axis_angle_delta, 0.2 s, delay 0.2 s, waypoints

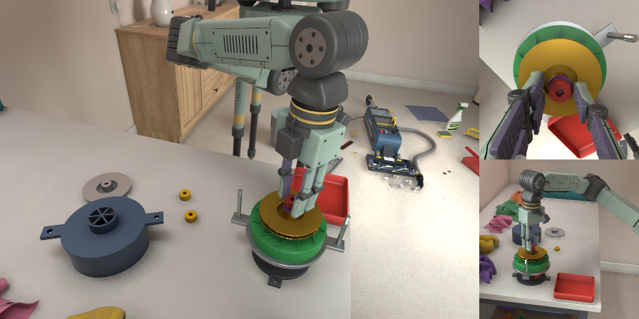R 738 164 158, 0 0 -100, -58 -81 0, 34. Base. Camera 1104 176 489, -77 -23 -59, -32 95 4

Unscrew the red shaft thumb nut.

position: 0.0 0.0 0.1; rotation: 0.01 -0.01 -1.00 56.6
base: 0.0 -0.1 0.0
